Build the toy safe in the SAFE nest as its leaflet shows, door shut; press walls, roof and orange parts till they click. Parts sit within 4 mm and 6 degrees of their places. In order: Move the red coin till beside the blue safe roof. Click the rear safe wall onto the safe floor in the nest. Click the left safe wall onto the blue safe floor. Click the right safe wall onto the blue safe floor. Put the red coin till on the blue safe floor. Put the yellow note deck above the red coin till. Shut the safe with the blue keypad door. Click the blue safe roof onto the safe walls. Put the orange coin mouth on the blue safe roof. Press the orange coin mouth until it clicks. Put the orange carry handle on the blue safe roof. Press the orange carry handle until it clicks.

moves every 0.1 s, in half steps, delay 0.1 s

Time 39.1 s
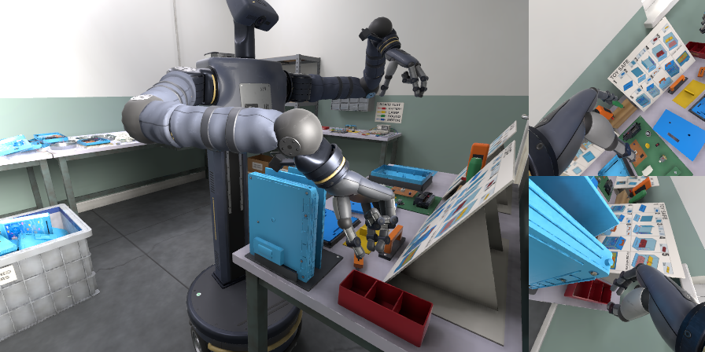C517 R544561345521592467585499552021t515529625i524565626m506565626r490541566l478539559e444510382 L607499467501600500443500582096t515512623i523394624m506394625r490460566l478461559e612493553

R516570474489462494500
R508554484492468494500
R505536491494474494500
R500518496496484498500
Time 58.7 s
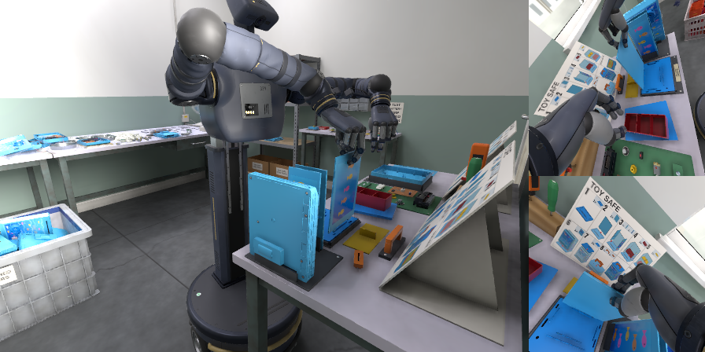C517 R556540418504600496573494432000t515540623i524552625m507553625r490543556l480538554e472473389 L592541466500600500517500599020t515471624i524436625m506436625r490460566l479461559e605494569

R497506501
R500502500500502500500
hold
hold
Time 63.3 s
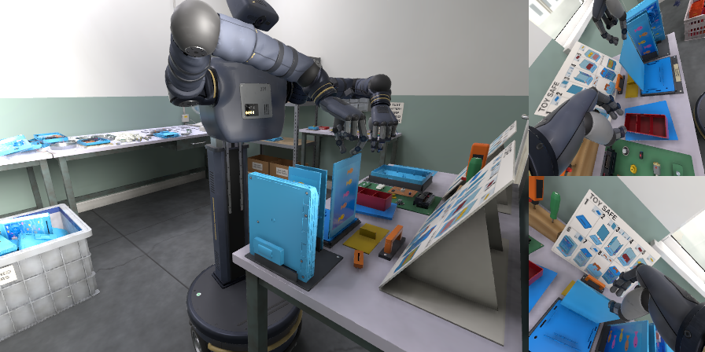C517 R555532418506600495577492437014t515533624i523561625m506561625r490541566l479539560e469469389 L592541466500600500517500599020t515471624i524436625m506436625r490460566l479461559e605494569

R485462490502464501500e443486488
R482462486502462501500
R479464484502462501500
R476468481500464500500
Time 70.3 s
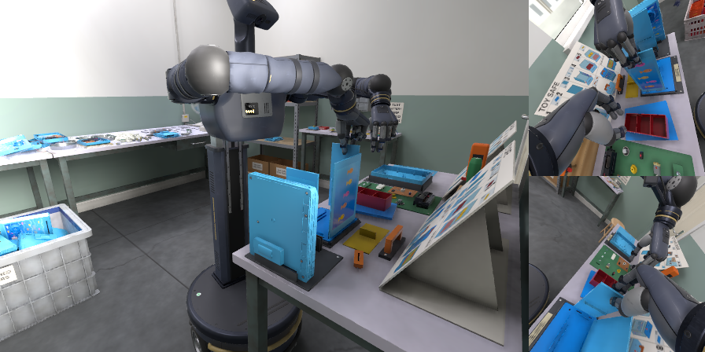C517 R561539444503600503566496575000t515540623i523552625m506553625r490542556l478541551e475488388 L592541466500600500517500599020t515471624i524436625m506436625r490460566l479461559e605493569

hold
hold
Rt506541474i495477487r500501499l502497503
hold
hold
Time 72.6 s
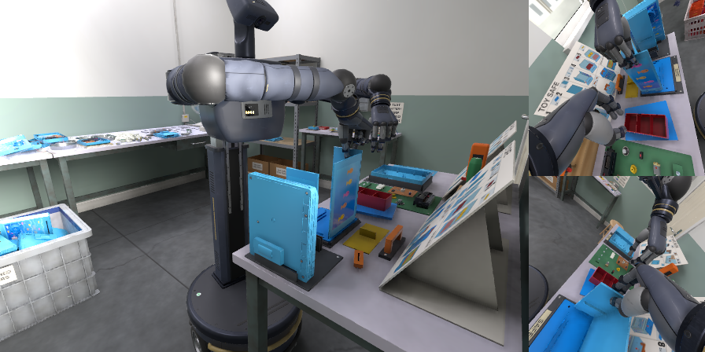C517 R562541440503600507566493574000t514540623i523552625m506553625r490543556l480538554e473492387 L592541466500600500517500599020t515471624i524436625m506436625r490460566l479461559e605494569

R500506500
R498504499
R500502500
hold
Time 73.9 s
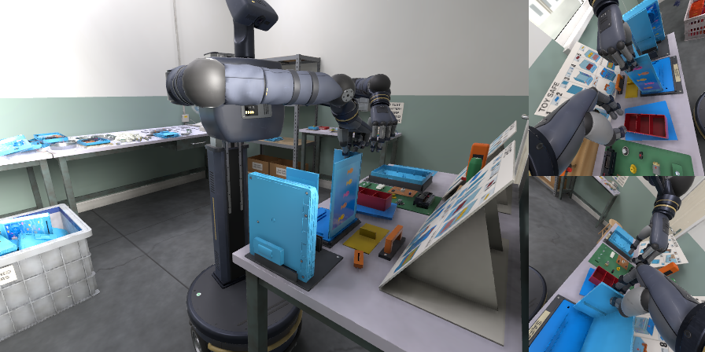C517 R562543440504600507567492574000t514540623i523552625m506552624r490543556l480538554e474494387 L591541467500600500517500599020t515471624i524436625m506436625r490460566l479461559e605494569

R498528499
R498520499
R496512498
R498510499
hold
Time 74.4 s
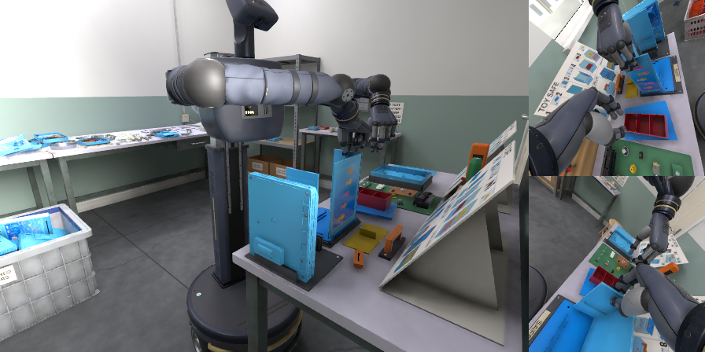C517 R562543440504600507567493574000t514540623i523552625m506552624r490543556l480538554e473494387 L591541467500600500517500599020t515471624i524436625m506436625r490460566l479461559e605494569

hold
Rt503523490i498488495m499489494l500500501
Rt501500500i500499500m500499500l500500501
Rt500499500i500502500m501501500l501500500
Rt500498500i500503500m501503500l501500500
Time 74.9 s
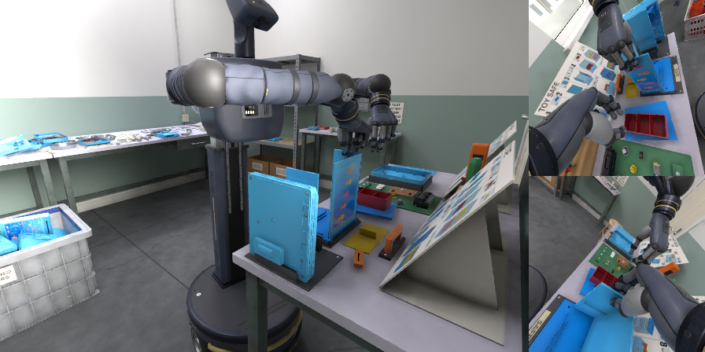C517 R562543440504600507567493574000t514539624i524553625m504553624r490543556l479538555e474494387 L592541467500600500517500599020t515471624i524436625m506436625r490460566l479461559e605494569

Rt500498500i500504500m500504500
Rt500494500i500507500m500507500r500499502l500500501
Rt501494500r500498506l500501503
Rt501496500i500504500r500498506l500500503
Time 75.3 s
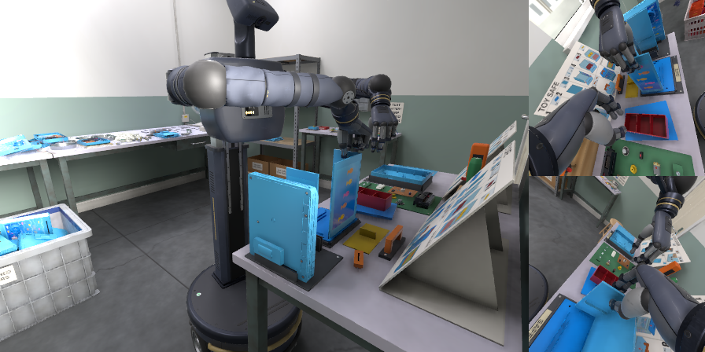C517 R562545440503600507567493574008t514535624i523558625m505558625r490542556l479538555e474495387 L592541466500600500517500599020t515471624i524436625m506436625r490460566l479461559e605494569

Rt501499500i500502500r500497504
Rm501501500r500499503l500500501
R500492500l500501501
R500480500m500501501r500500502e498486499
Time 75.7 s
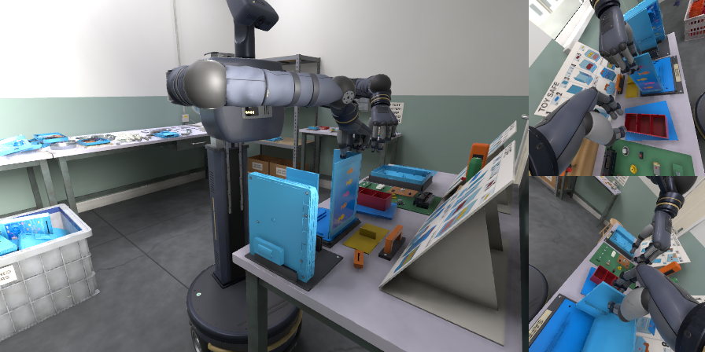C517 R562545440503600507567493574015t515531624i523562625m506561625r490539563l479538558e474495387 L592541466500600500517500599020t515471624i524436625m506436625r490460566l479461559e605494569

R498464499r500500502l500501501e498476499 Le500498500
R498454499e500474500
R496454495r500501501e494476499 Le499504502
R489464487r500501501e488484496
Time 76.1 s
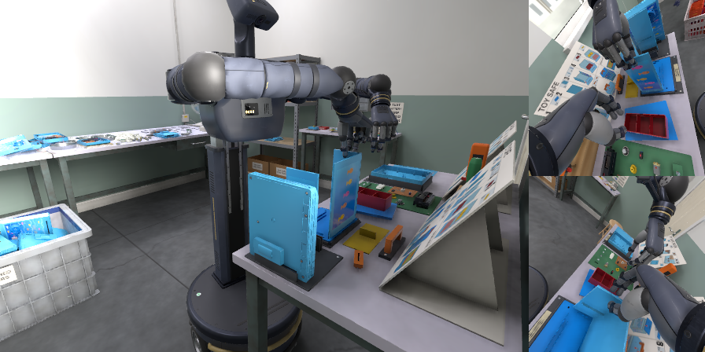C517 R562538440503600507567493574016t515531624i523562625m506563626r490539565l478539559e473491387 L592541466500600500517500599020t515471624i524436625m506436625r490460566l479461559e605493569

R473476470l501500501e465490488
R457476450
R441478432498498499500
R436476425
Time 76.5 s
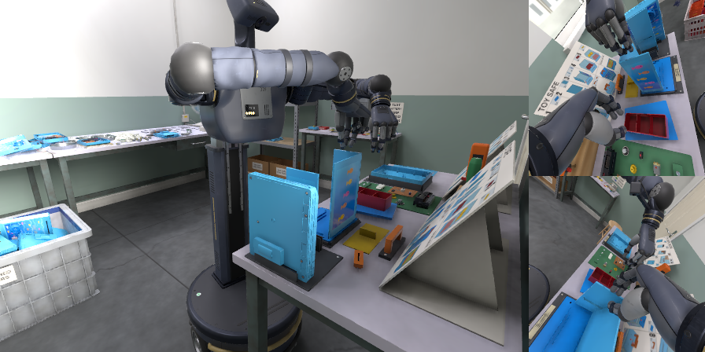C517 R557532434503600506567493574016t515531624i523562625m506563626r490540566l479539560e467488385 L592541467500600500517500599020t515471624i524436625m506436625r490460566l479461559e605495569

R435482422497500501500e424496485
R435486422e429496489
R433494421e427502493
R434504420
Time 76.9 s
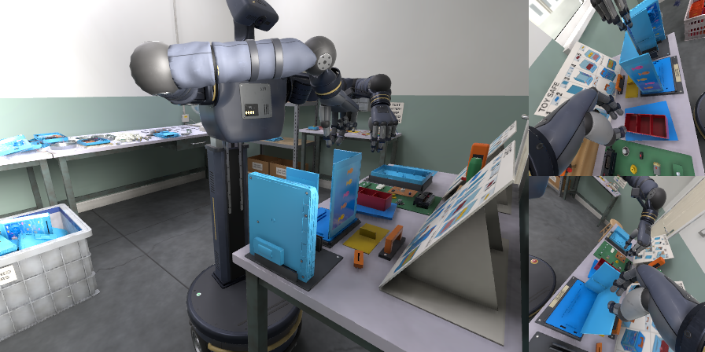C517 R541527416504600505567494574016t515531624i523562625m506563626r490540566l479539560e446488381 L592541466500600500517500599020t515471624i524436625m506436625r490460566l479461559e605495569

R437512419499500502500
R438520422497498501500
R445526432
R459526449e467510503
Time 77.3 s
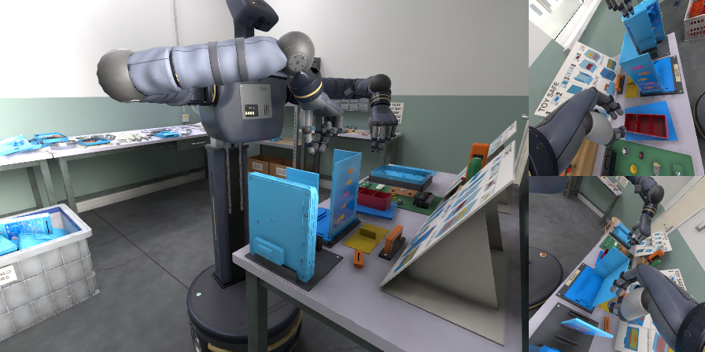C517 R529530400504600504566494575016t515531624i523562625m506563626r490540566l479539560e436491381 L592541466500600500517500599020t515471624i524436625m506436625r490460566l479461559e605495569

R476518469499500502500
R491508486
hold
R502500501
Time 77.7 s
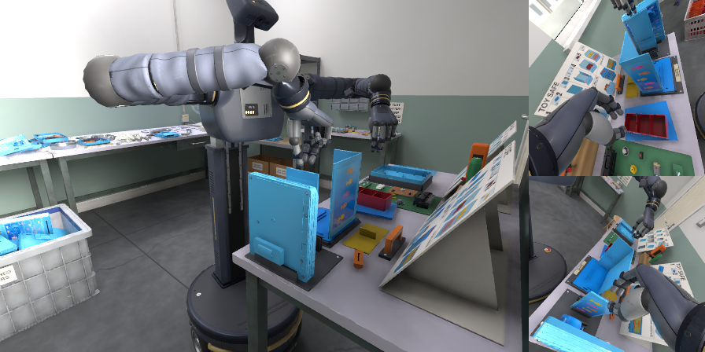C517 R523533393503600504566495575016t515531624i523562625m506563626r490540566l479539560e431493381 L592541466500600500517500599020t515471624i524436625m506436625r490460566l479461559e605494569

hold
hold
R495514497t500498501i500502501m500502500
R492528494
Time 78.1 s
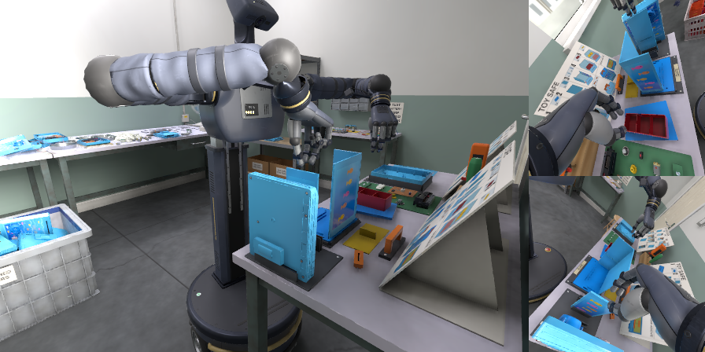C517 R523534393503600503566495575016t515531624i523562625m506563626r490540566l479539560e431493381 L592541466500600500517500599020t515471624i524436625m506436625r490460566l479461559e605494569

R494536494i500502500
R497536496
R500532500
R500524500
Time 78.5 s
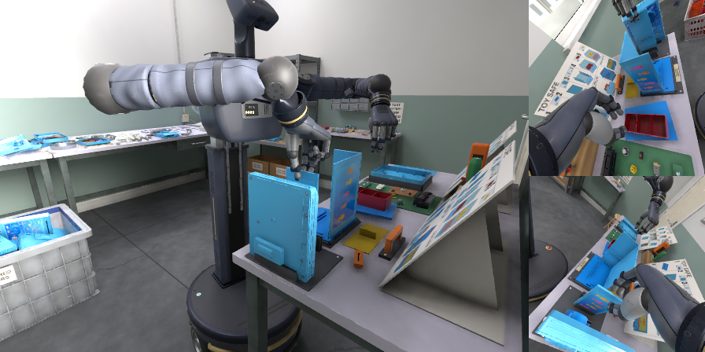C517 R522541392503600504566495575020t515529625i523564625m506564626r490540566l479539560e430496381 L592541466500600500517500599020t515471624i524436625m506436625r490460566l479461559e605494569

hold
hold
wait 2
Rt500506500i500496500m500495500
Rt500507500i500495500
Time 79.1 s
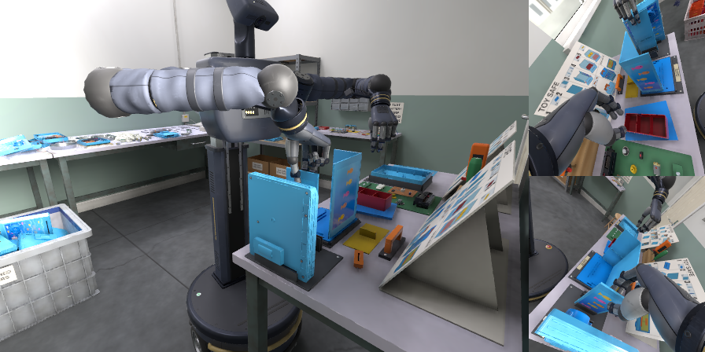C517 R522543392503600503566495575020t515529625i523565625m506564626r490540566l479539560e430498381 L592541466500600500517500599020t515471624i524436625m506436625r490460566l479461559e605494569

Rt500507500i500495500m500494500
Rt500506500i500495500m500494500
Rt500506500i500495500m500494500
Rt500506500i500495500m500494500
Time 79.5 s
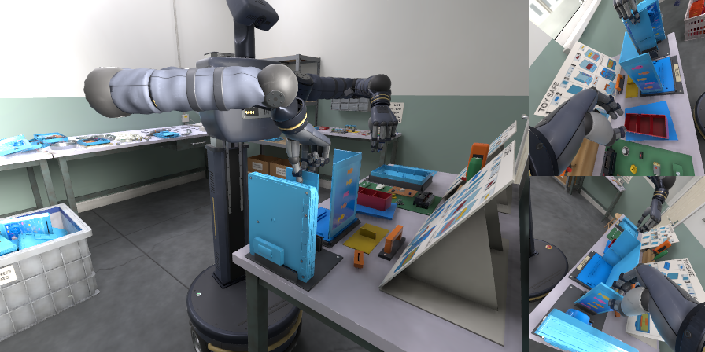C517 R522543392503600503566495575006t515537625i523559626m506557626r490540566l479539560e430498381 L592541466500600500517500599020t515471624i524436625m506436625r490460566l479461559e605494569

Rt500503499i500494500m500499499
R500490500t501510496i499496498m500495497l500500499
R500476500t503528487i497488494m499486492r500500498l500500498
R500458500t506543475i495481490m498479488r500500497l500500497e498476499
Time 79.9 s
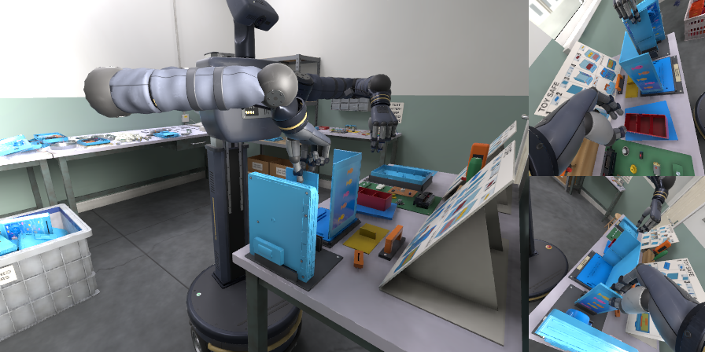C517 R522543392503600503566495575000t515539625i524554626m506555626r490540566l479539560e430498381 L592541466500600500517500599020t515471624i524436625m506436625r490460566l479461559e605494569

R499446502t507546470i495478488m498477485r500500497
R499442502r500500497l501500497
R503448506r500500497
R512464524r500500497l501501498
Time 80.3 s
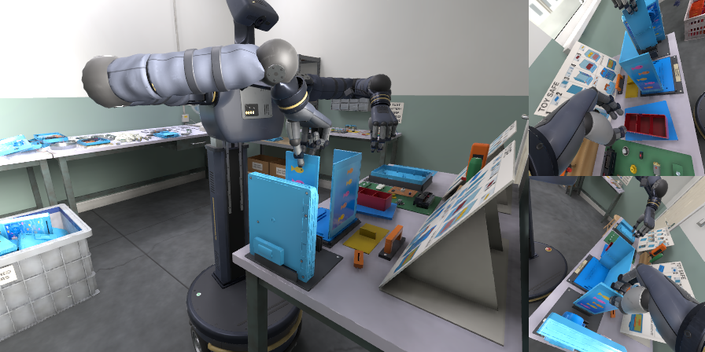C517 R522532392503600503566495575000t515541624i525554625m506554625r490540562l479539556e430493381 L592541466500600500517500599020t515471624i524436625m506436625r490460566l479461559e605494569

R522476548r500500497l500500498
R526488561
R527500564r500501497l500500498e519488499
R525524552
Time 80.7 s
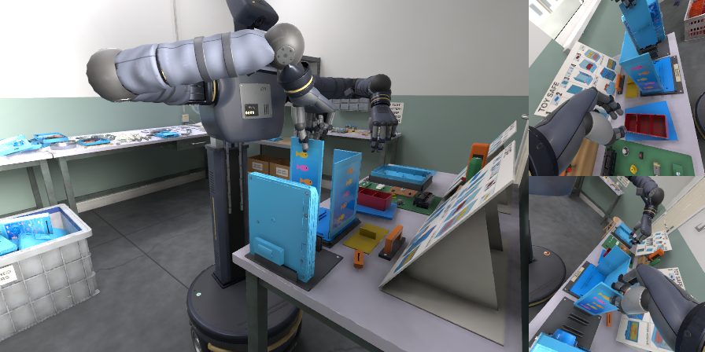C517 R526527401503600503566496575000t515542624i524554625m506554625r490540559l479539554e433490381 L592541466500600500517500599020t515471624i524436625m506436625r490460566l479461559e605494569

R521544538
R515556524m498477486r499501499l500501499
R510552515
R505532507
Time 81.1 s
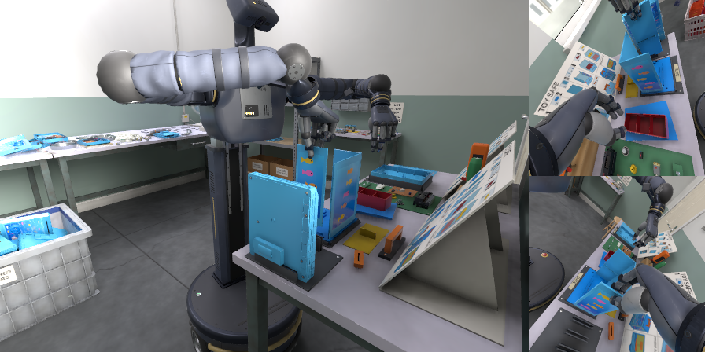C517 R531536410503600503566496575000t515542624i524554625m506554625r490541557l479540552e438494380 L592541466500600500517500599020t515471624i524436625m506436625r490460566l479461559e605495569

R501510503i494478488r500502499l500501499
hold
hold
hold
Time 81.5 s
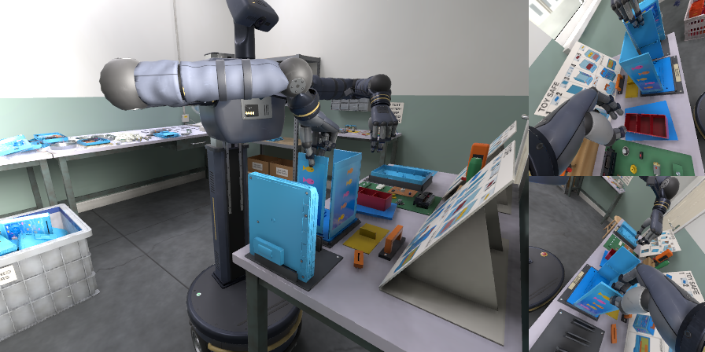C517 R531539410503600504566495575000t515542624i523554625m506554625r490543556l478542551e438494380 L592541466500600500517500599020t515471624i524436625m506436625r490460566l479461559e605495569

Rt508544471l502497503
hold
hold
Rl501499502
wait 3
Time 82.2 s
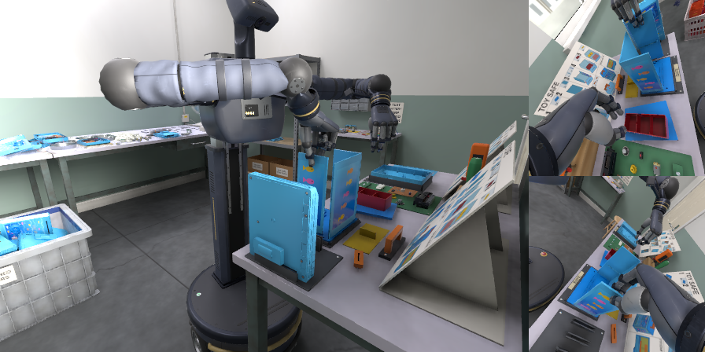C517 R531539410503600503566495575000t515542624i523554625m506554625r490543556l480538554e438494380 L592541466500600500517500599020t515471624i524436625m506436625r490460566l479461559e605495569

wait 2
R508502498
R516506495501498498500
R518508496
R514508499
R507506499498498499500
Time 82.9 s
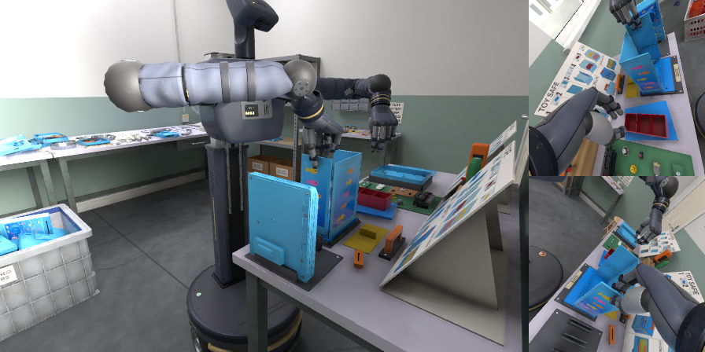C517 R534540410504600504565495575000t515542624i523554625m506554625r490543556l480538554e440495380 L592541466500600500517500599020t515471624i524436625m506436625r490460566l479461559e605495569

hold
hold
hold
R500498500
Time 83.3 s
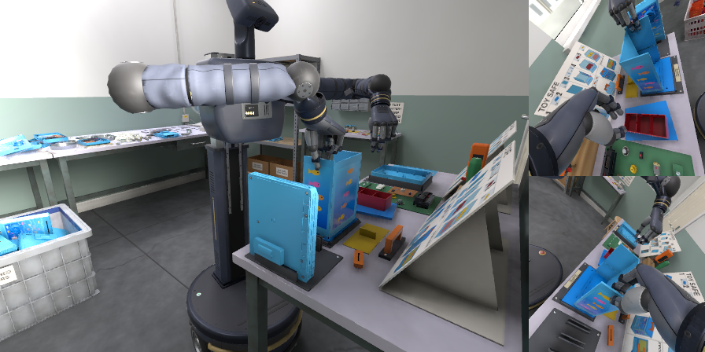C517 R535540409504600503565495576000t515542624i523554625m506554625r490543556l480538554e441496380 L592541466500600500517500599020t515471624i524436625m506436625r490460566l479461559e605495569

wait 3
R500500500503500499500
R499498502
hold
R500498500
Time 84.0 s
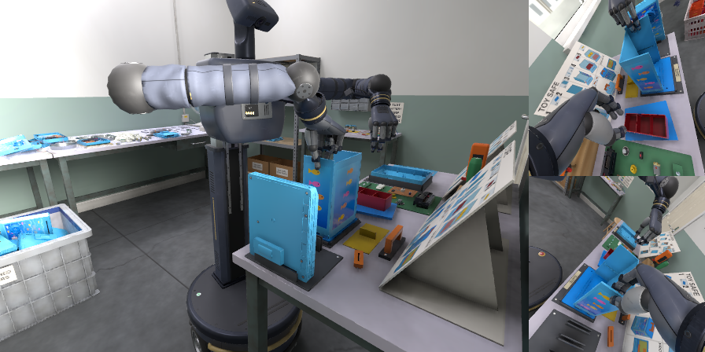C517 R535540410504600505565494576000t515542624i523554625m506554625r490543556l480538554e441496380 L592541466500600500517500599020t515471624i524436625m506436625r490460566l479461559e605495569

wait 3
R500504500
R500506500
R500508500
R500506500
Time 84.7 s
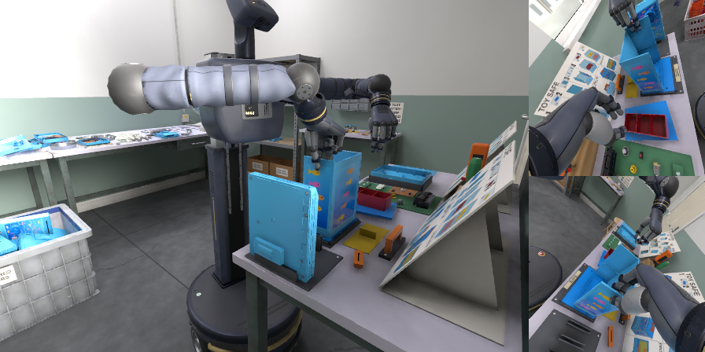C517 R535541409504600505565494576000t515542624i524554625m506554625r490543556l480538554e441496380 L592541466500600500517500599020t515471624i524436625m506436625r490460566l479461559e605495569

hold
hold
hold
R500506500
R500512500
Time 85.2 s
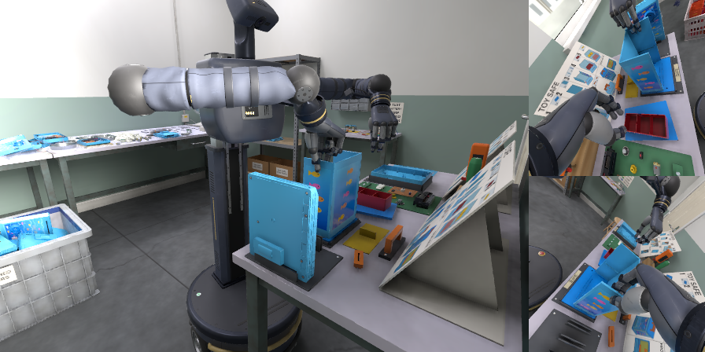C517 R535542409504600505565494576000t515542624i523554625m506554625r490543556l480538554e441497380 L592541466500600500517500599020t515471624i524436625m506436625r490460566l479461559e605495569

R498516499e500498500
R498520499e500500500
R498526499
R496530498
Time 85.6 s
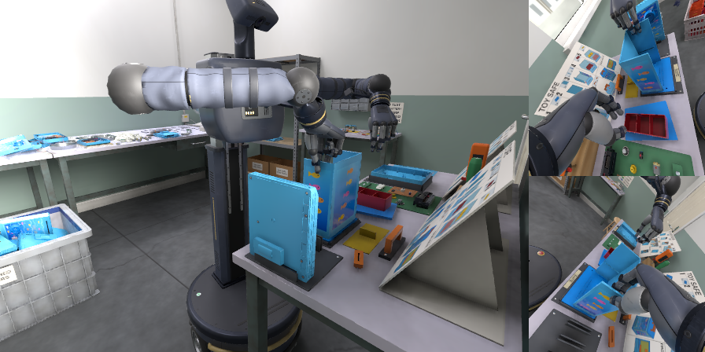C517 R535543410505600504565493576000t515542624i523554625m506554625r490543556l480538554e441496380 L591541467500600500517500599020t515471624i524436625m506436625r490460566l479461559e605495569

R499530497
R499528497
R498520499
R498512499
R499512497
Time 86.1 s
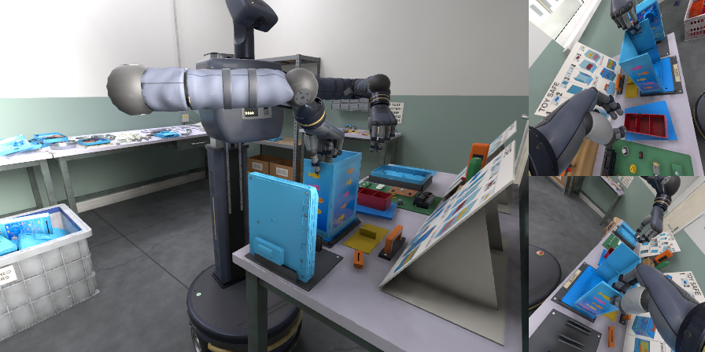C517 R535543410506600504565493576000t515542624i523554625m506554625r490543556l480538554e441497380 L591541467500600500517500599020t515471624i524436625m506436625r490460566l479461559e605495569

R498512499
hold
hold
Rt505535481i496483492m499482490l499500500 L503516499500508500500
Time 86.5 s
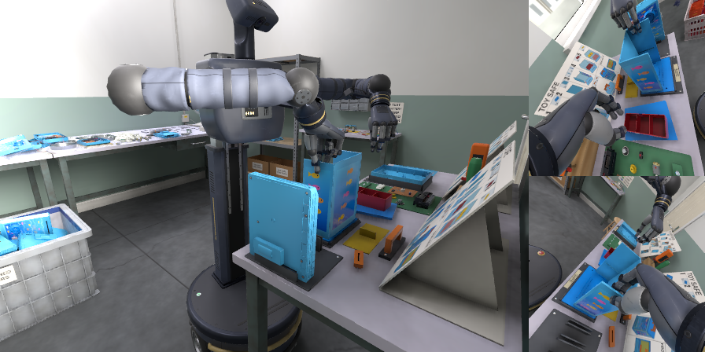C517 R535543410505600504565493576000t515542624i523554625m506554625r490543556l480538554e441497380 L591541467500600500517500599020t515471624i524436625m506436625r490460566l479461559e605495569

R498510499t502513495i499494497m500494497l499500500 L504534500500518500500
R499496497t500499500i501501500m500501500l501500500 L506554501500528500500
R501480498t501498500i501502500m500502500l501500500 L505566503500536500500
R501460498t500497500i500502500m500502500 L507574504500538500500
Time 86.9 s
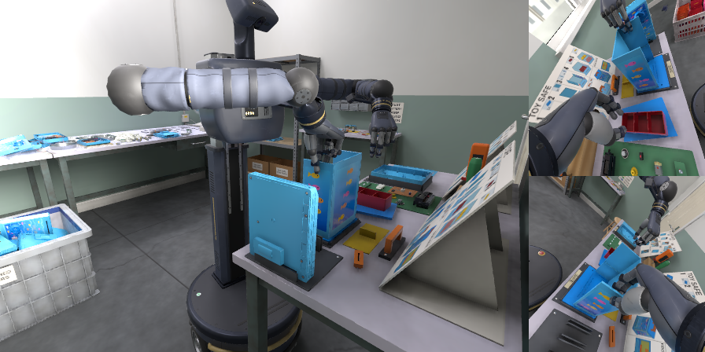C517 R535543409504600504565494576000t515540624i523556625m506555626r490543556l479538554e441497380 L592547467500600500528500596020t515471624i524436625m506436625r490460566l479461559e606496568

R496446498t500497500i500503500m500503500 L506576506500538500500
R484454492t500492499i500507500m500507499r500498503l500501503 L504574505498538499500
R469468477t500493500i500505500m500505500r500499503e472482501 L504570505498536499500e510522473
R446476457499504502500i500502500m500503500r500498506l500500502e446488503 L504556502500528500500
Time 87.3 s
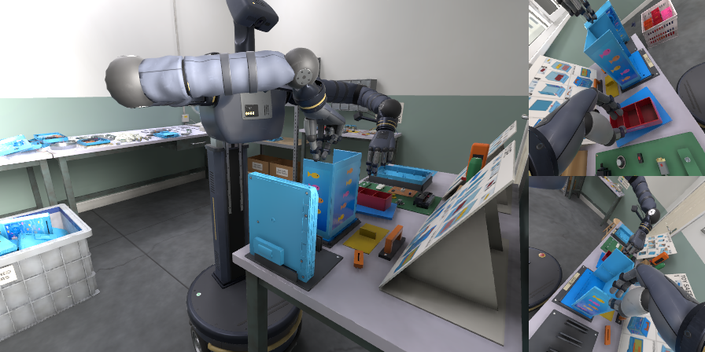C517 R534533409505600504565494576009t515536624i523560625m506560625r490543557l479538555e440493380 L594563468500600500554500584020t515471624i524436625m506436625r490460566l479461559e608501564

R424480444499508502500t500499500r500499503l501500502e426490508 L500536500500522500500
R412486435499520502500r500500502e408492515 L497518501
R410490434499530502500r500500502
R409496436498534504500l500500501
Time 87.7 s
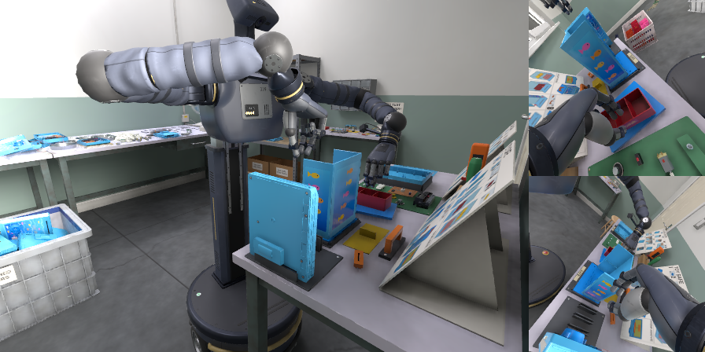C517 R519529397504600503570495571016t515532624i523562625m506563625r490541562l479538558e425491382 L594572468500600500567500574020t515471624i524436625m506436625r490460566l479461559e609505560

R409502436498532504500r500500502
R408506438498528504500r500500502l500501501
R408508438498526504500e422498540
R408506440498524504500 L500500500
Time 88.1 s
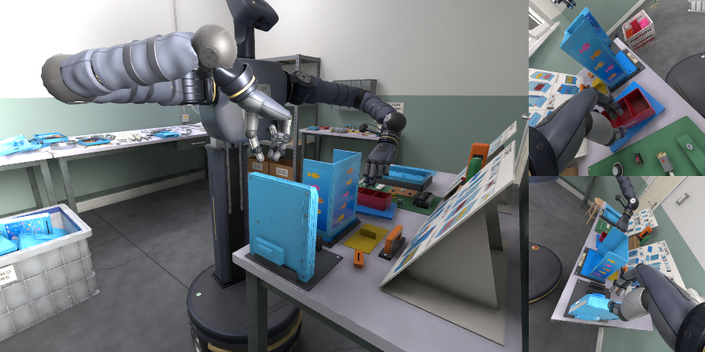C517 R500529384503600501585497553016t515532624i523562625m506563625r490541564l479538559e405492389 L594572468500600500567500575020t515471624i524436625m506436625r490460566l479461559e609505560

R406502439498522504500r500499501
R405502440498522504500
R410502443501520503500
R426500452501512503500
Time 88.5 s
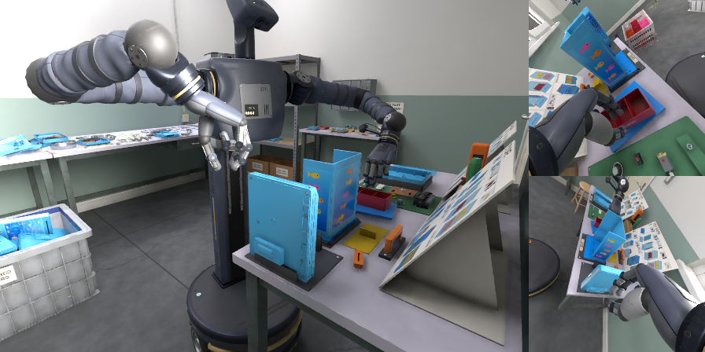C517 R480530370501600500593499537016t515532624i523562625m506563625r490540566l479539559e391492398 L594572468500600500567500575020t515471624i524436625m506436625r490460566l479461559e609505560

R447500463499506502500
R472500481
hold
hold
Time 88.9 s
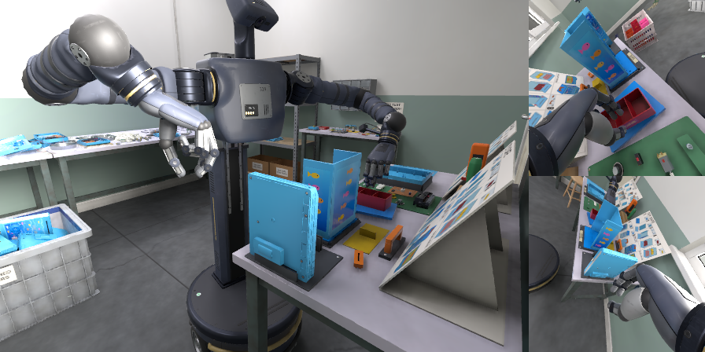C517 R468530362500600500595500531016t515532624i523562625m506563625r490540566l479539559e386493401 L594572468500600500567500575020t515471624i524436625m506436625r490460566l479461559e609505560

hold
R500500500
L500504500
L502522501
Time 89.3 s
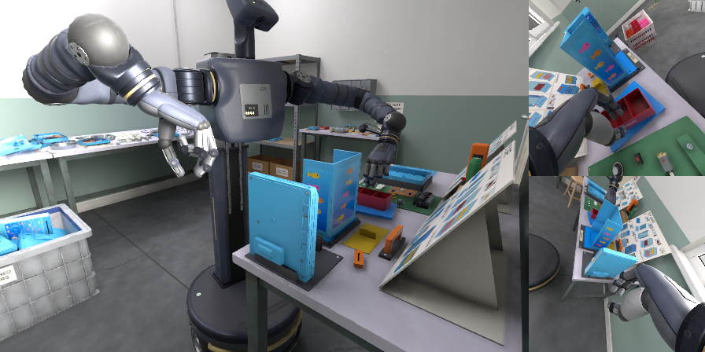C517 R468530362500600500595500531016t515532624i523562625m506563625r490540566l479539559e386493401 L594572468500600500567500575020t515471624i524436625m506436625r490460566l479461559e609505560

L501542503
L499546502
L500536500
L500520500
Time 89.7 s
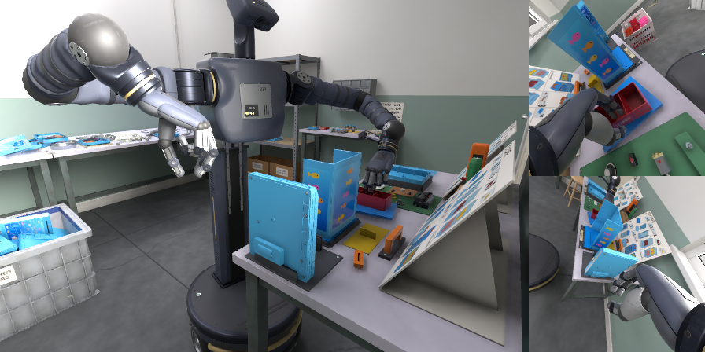C517 R468530362500600500595500531016t515532624i523562625m506563625r490540566l479539559e386493401 L594580468500600500567500575020t515471624i524436625m506436625r490460566l479461559e609507559

hold
hold
hold
Lt500495500i500505500m500505500
hold
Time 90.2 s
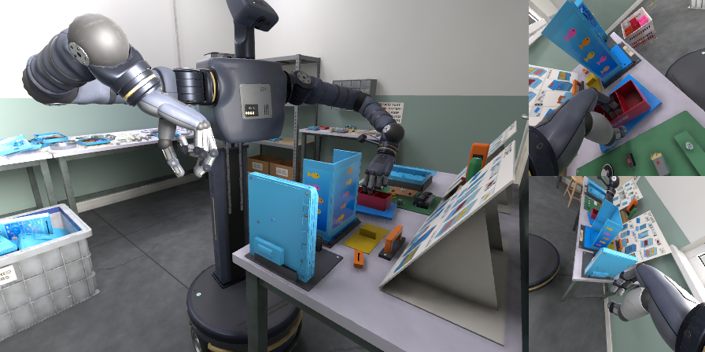C517 R468530362500600500595500531016t515532624i523562625m506563625r490540566l479539559e386493401 L594582468500600500567500575019t515470624i524436625m506436625r490460566l479461559e609508558

Lt500495500i500505500m500505500
Lt500496500i500505500m500505500
Lt500496500i500505500m500505500
Lt500496500i500505500m500506500
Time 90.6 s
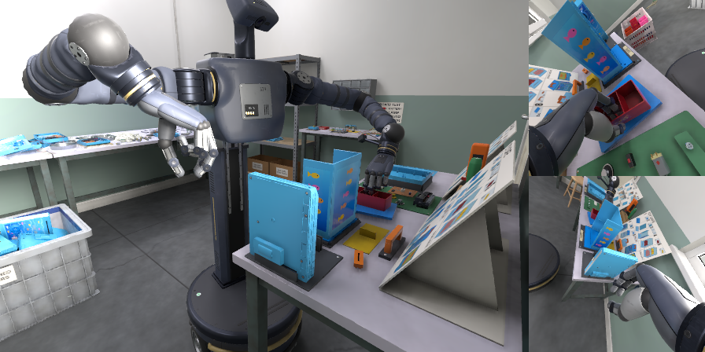C517 R468530362500600500595500531016t515532624i523562625m506563625r490540566l479539559e386493401 L594581468500600500567500575006t515464624i524443626m506443626r490460566l479461559e609508559

Lt500496500i500506500m500505500
Lm500501499
Lt502483493i498508496m500508495r500500498l500500499
Lt504466482i496515492m499516490r500500497l500500498
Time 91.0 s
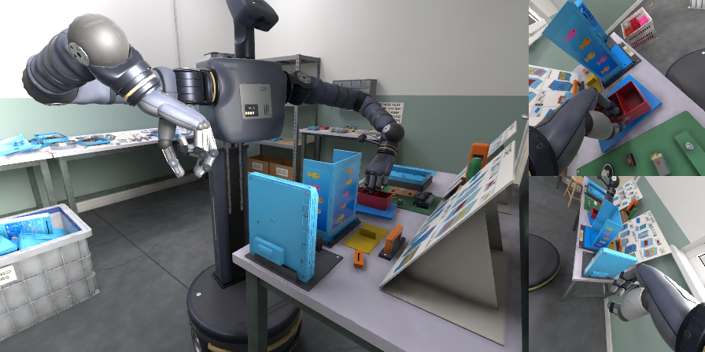C517 R468530362500600500595500531016t515532624i523562625m506563625r490540566l479539559e386493401 L594581468500600500567500575000t515462625i524448626m506447626r490460566l479461559e609508559

Lt507456471i494521487m498521486r500500497l501500497
Lt507458472i493521488m498521486r500500497
L500494500t507458472m498522486r500500497l501499497
L500482500t507459473i494522488r500500497
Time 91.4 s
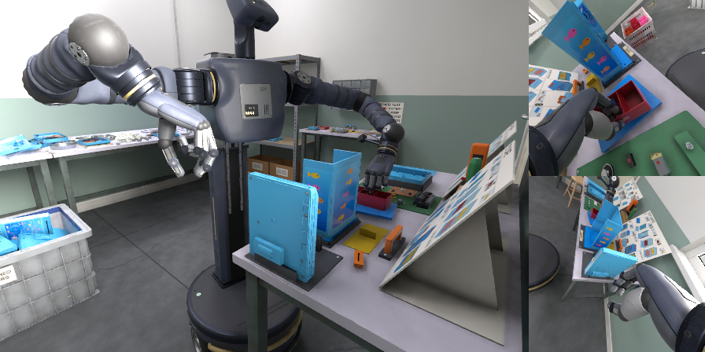C517 R468530362500600500595500531016t515532624i523562625m506563625r490540566l479539559e386493401 L594581468500600500567500575000t515459623i524448625m506447625r490460562l479461556e609508559

L500466500i494523488r500500497l500500498
L500448500r500499497l500500498
L498426499
L496406498
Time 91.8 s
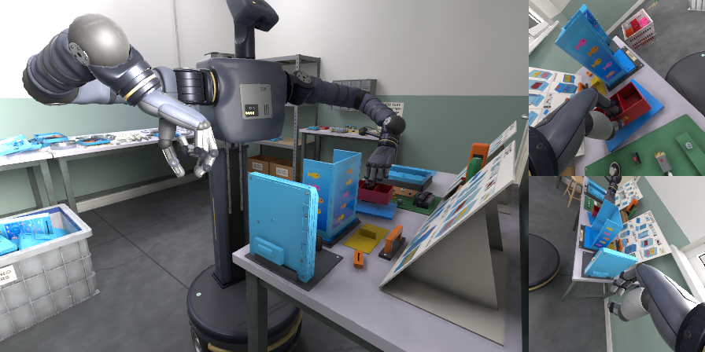C517 R468530362500600500595500531016t515532624i523562625m506563625r490540566l479539559e386493401 L594573468500600500567500575000t515458623i524447626m506447625r490460559l479460553e609506560

L492394494i494524487r499499498l500499499
L487392491
L480394487e507480488
L472396481t506460474r500499499l500499499e510488476
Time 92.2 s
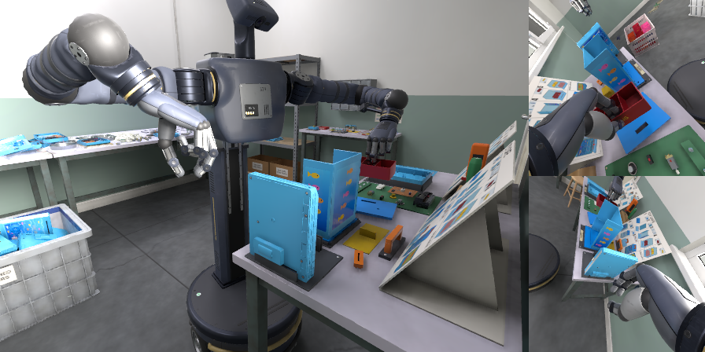C517 R468530362500600500595500531016t515532624i523562625m506563625r490540566l479539559e386493401 L592551467501600500567500575000t515458623i524447626m506447625r490459557l478459552e609501561

R500500500 L462400473500498500500
L455406469499490502500
L446410465499482502500
L439416461499474502500
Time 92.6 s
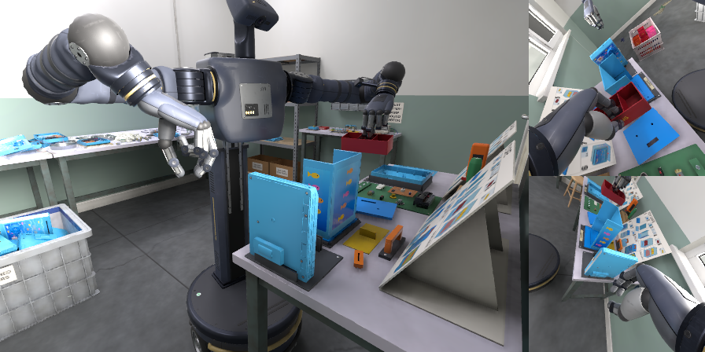C517 R468530362500600500595500531016t515532624i523562625m506563625r490540566l479539559e386493401 L584530461500600499563500578000t515458623i524447626m506447625r490458556l478458551e611500555

L432424457499470502500
L425434453499470502500
L420442451499470502500e516478402
L415448450499468502500
